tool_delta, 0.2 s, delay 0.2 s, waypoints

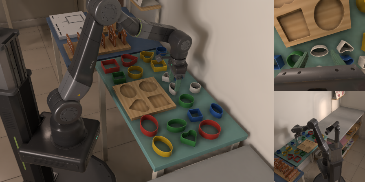R 208 830 1070, 0 100 0, -21 0 98, 73. Base. Camera 877, 3 64 77, 100 -4 0

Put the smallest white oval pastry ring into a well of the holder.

R500500521500500500500 B500499500
